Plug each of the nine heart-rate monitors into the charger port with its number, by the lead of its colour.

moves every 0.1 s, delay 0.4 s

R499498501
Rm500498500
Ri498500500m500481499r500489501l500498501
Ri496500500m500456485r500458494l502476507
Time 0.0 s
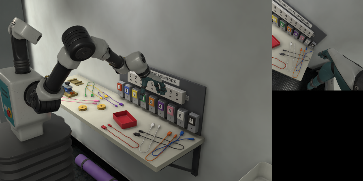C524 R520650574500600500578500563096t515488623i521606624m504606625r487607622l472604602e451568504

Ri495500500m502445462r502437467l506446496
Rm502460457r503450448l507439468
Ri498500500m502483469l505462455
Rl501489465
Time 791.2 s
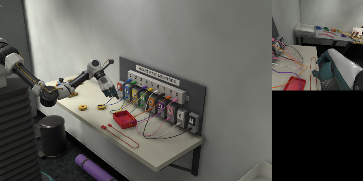C524 R473684638544590507532492406013t515527624i515566625m507544574r490540566l479539560e382673619

hold
hold
hold
hold
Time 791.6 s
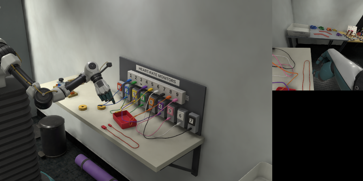C524 R470684627544589504526492404013t515527624i515566625m507544574r490540566l479539560e377673611

R498501502499496503500
R498503503498491506500
R498505504497487509500
R498505503497485511500
R497505504497484512500
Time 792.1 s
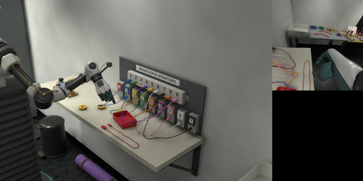C524 R470684628544590504526492404013t515527624i515566625m507544574r490540566l479539560e377673612

R497505503497483512500
R497505504497483512500
R498505503498483511500
R498505504498483511500
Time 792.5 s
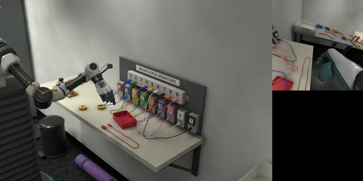C524 R469687629531595508544493411013t515527624i515566625m507544574r490540566l479539560e377671609

R497506503499483511500
R497506504500482510500
R497506504500482510500
R497506504501481509500
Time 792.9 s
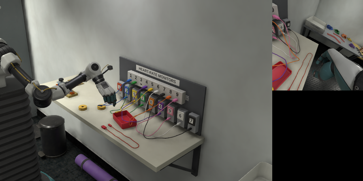C524 R468690630513599510565499424013t515527624i515566625m507544574r490540566l479539560e378667606

R497506505502482509500
R497506504503482508500
R497508504504482508500
R497508504504481507500
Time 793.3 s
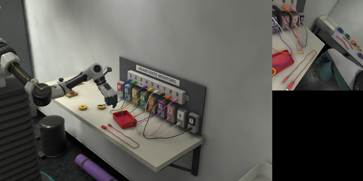C524 R467694631496599510581509442013t515527624i515566625m507544574r490540566l479539560e378664603

R496509505505481506500
R496509505506481505500
R496510505507481504500
R496511506509482503500
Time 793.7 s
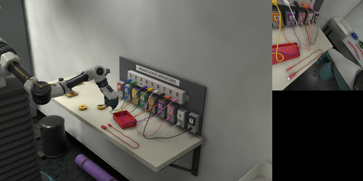C524 R465697633482598512591521465013t515527624i515566625m507544574r490540566l479539560e379660600

R496511506510482502500
R496513506510482501500
R497514507511483500500
R497516508512484498500
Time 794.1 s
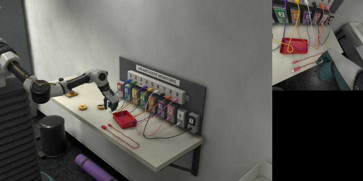C524 R464701635472595513595529489013t515527624i515566625m507544574r490540566l479539560e379657598

R497518510514485496500
R497521511515487494500
R498524512516490493500
R500527514516494491500
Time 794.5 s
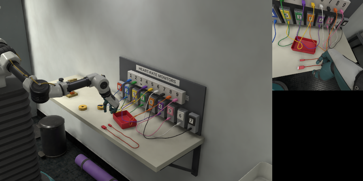C524 R463707638466592520593530520013t515527624i515566625m507544574r490540566l479539560e379656597

R502529517516498491500
R504527516513501492500
R504521514510503495500
R502511508505503497500
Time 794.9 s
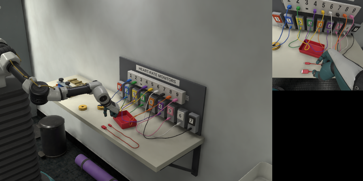C524 R463717642469589533590516540013t515527624i515566625m507544574r490540566l479539560e377659598

hold
hold
hold
hold
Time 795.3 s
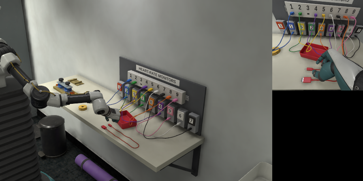C524 R465727649478585548592501540013t515527624i515566625m507544574r490540566l479539560e376667602

R499498501
R497503506t500499500i500501500
R493512515500502500500
R491520520500503500500i500501500
R492522515
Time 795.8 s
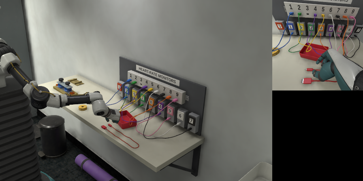C524 R465728649479585549592500540013t515527624i515566625m507544574r490540566l479539560e376668603

R496520508
R498518503
R499512502
R498505500
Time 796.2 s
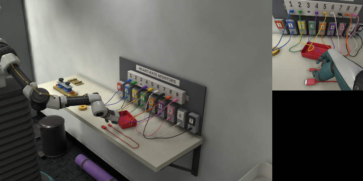C524 R463732653480585549593500538014t515527624i515567625m507544574r490540566l479539560e374672605

hold
Rt499499500
hold
R499498501t499504500i500496500
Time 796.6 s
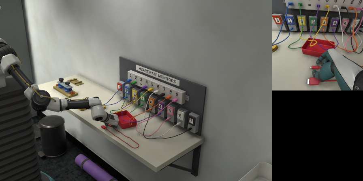C524 R463740655480585550593500537014t515527624i515567625m507544574r490540566l479539560e374676610

hold
R499497501i500496500
Rt499504500i500496500
Ri500496500
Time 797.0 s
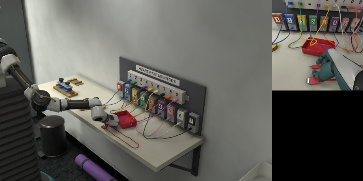C524 R462740655480585549593500537014t516527624i515567625m507544574r490540566l479539560e374676610

Rt500503500i500495500
Rt500504500i500495500
Rt500504500i501495500
Rt501505498i501494498
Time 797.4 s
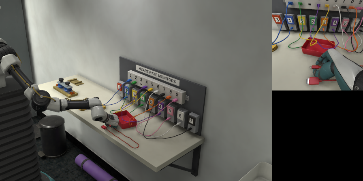C524 R463740655480585549593500537006t515532624i515562625m507544574r490540566l479539560e374676610

Rt502517494i503483493m500500497r500500498l500500498
Rt503527488i505473486r500500497
Rt504530486i506472485m500500497l501500497
Rt504531486i506472485m500500497r500500497
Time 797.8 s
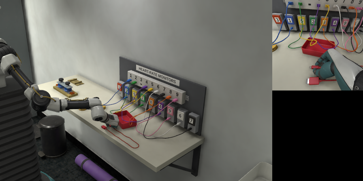C524 R463740655480585549593500537002t515534625i516558626m507544574r490540566l479539560e374676610

Rt503530486m500500497r500500497l501501498
Rm500500497r500500497l500500498
Rm500500497r500500497l500500498
R498495499498499500500
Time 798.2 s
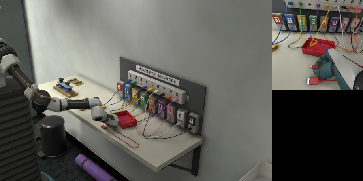C524 R463740655480585549593500537000t515536624i516556625m507544571r490540563l479539557e374676610

R497491496496496500500m500500497r500501497l500501498
R496488494493493501500
R495487494492491501500m500500497l500501498
R495485493491491501500m500501498r499501498
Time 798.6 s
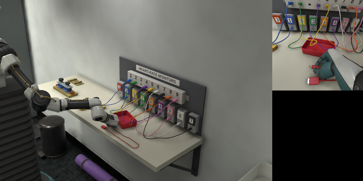C524 R462740655480585549593500537000t515536624i516556625m507544567r490540560l479540554e374676610

R495482492491490501500
R495478491489489501500r499501499l500501499
R496474491487487500500
R498470490486487500500
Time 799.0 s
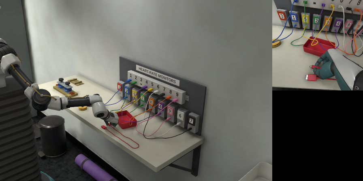C524 R461737653475589539589505546000t515536624i516556625m507544564r490541557l479541552e375674609

R500466490486487499500
R503462490485488497500
R506458492484489495500
R509455491484490494500
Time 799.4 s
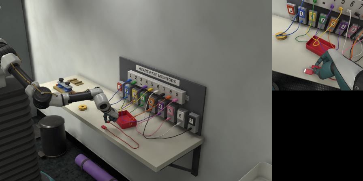C524 R460728648470593520580514558000t515536624i516556625m507545563r490542556l478542551e377670607

R512452490484492493500
R514449490485493491500
R515447490486495490500
R512446491489497490500
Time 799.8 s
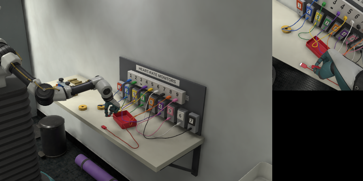C524 R462714643473596495571523566000t515536624i516556625m507545563r490542556l478542551e381666608

R509444495492497491500
R504442501496496493500
R498443509501495496500
R492444516506493498500
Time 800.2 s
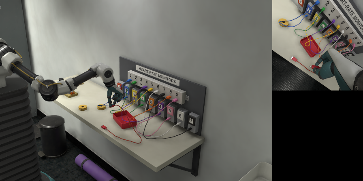C524 R469694638486596474569528567000t515536624i516556625m507545563r490542556l478542551e385661612

R487447521510491500500
R483450523513490501500
R481450525515489501500
R479450525516488501500
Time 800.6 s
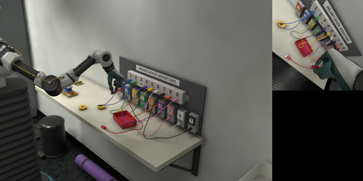C524 R471671639496595471567525570000t515536624i516556625m507545563r490542556l478542551e390656615

R478450524516487501500
R477451522516488500500
R476451522516488499500
R475451521516489499500
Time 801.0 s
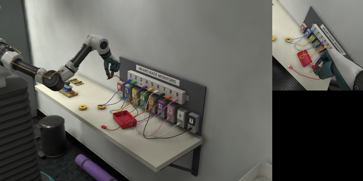C524 R465652649498599487556511582000t515536624i516556625m507545563r490542556l478542551e392648615

R474452520515489499500
R474453519514489499500
R473455519514489498500
R476461517512490498500
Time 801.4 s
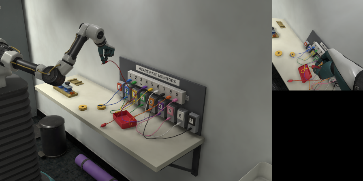C524 R456633659499600509541492591000t515536624i516556625m507545563r490542556l478542551e393641613

R480468512510493498500
R486479508506495499500
R492489504503498500500
hold
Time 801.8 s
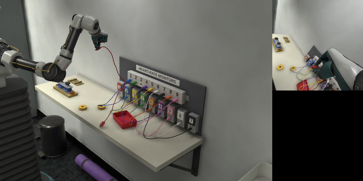C524 R446615667499596527527474593000t515536624i516556625m507545563r490542556l478542551e394636613

hold
hold
R499499500
hold
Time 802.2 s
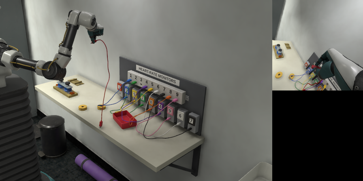C524 R442608670499594534521467592000t515536624i516556625m507545563r490542556l478542551e395634613

hold
hold
hold
hold
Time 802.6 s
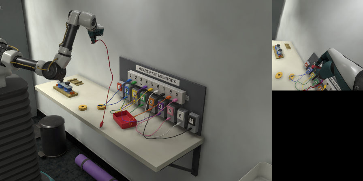C524 R442608670498594534521467592000t515536624i516556625m507545563r490542556l478542551e395634613

hold
hold
R498496500
R498493500501501499500
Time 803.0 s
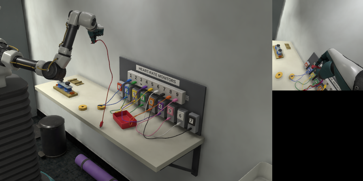C524 R442608670498594534521467592000t515536624i516556625m507545563r490542556l478542551e395634613

R498490500502502499500
R497487499503503500500
R496483500504503501500
R494480502504503501500
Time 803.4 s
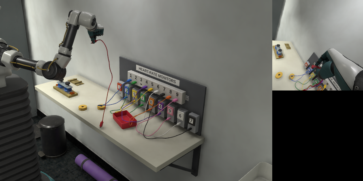C524 R442608669499594535521467592000t515536624i516556625m507545563r490542556l478542551e395634613

R492479506505502502500
R490478509505502502500
R488478513506501503500
R486477516506501504500
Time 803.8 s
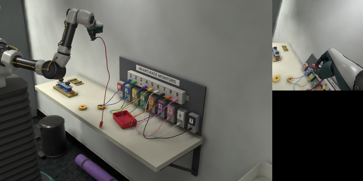C524 R441603669500592539525462589000t515536624i516556625m507545563r490542556l478542551e395632613

R483477519506500506500
R481476522506499507500
R479476526507498509500
R478476529507497510500
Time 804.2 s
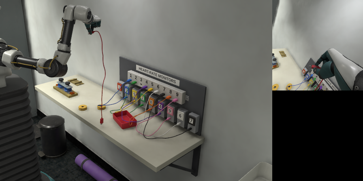C524 R438594673497589546528457586000t515536624i516556625m507545563r490542556l478542551e396631616

R476478532507496511500
R475479535507496512500
R474483539506495513500
R475486541505493514500
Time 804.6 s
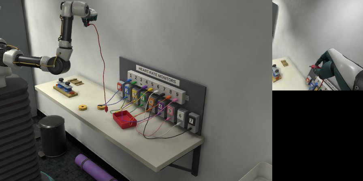C524 R430585683487584553532453582000t515536624i516556625m507545563r490542556l478542551e399629624

R475489544505492516500
R477491544504493517500t505530486m500500499r500501500
R479493543504493517500
R480494542503493517500
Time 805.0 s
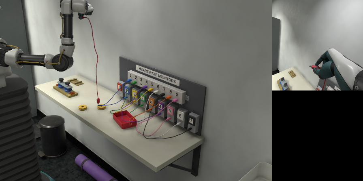C524 R420578697470575559535452580000t515536624i516556625m507545563r490542556l478542551e401629636

R482495540503494518500
R483495541502494519500
R486495541502495519500
R488495541502496519500
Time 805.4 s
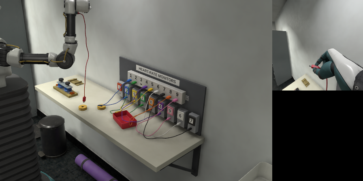C524 R411575715448562558538455581000t517536624i516556625m507545563r490543556l478542551e402631651

R490496539501497519500t502530486
R491496539501497520500
R492496539500498520500
R492497539500498519500
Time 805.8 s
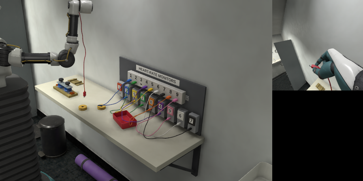C524 R405572731429544555541463583000t518536624i516556625m507545562r490543556l478542551e399633665

R492497539499498519500
R492498540498498520500
R492499540497499520500t501530486
R491501540497499520500
